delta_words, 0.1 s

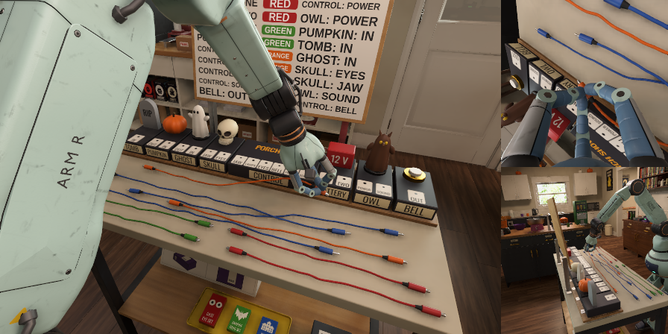R 157 413 524, 47 88 3, -80 41 44, 2, tips 0 -7 142, 11 2 144, -9 1 143. Base. Camera 491, 0 56 83, 100 0 0

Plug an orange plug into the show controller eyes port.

R left 12 up 20 away 4 tipaway 8 cw 8 tipleft 8 close 2t500508495i481493488m519493488 B500500500
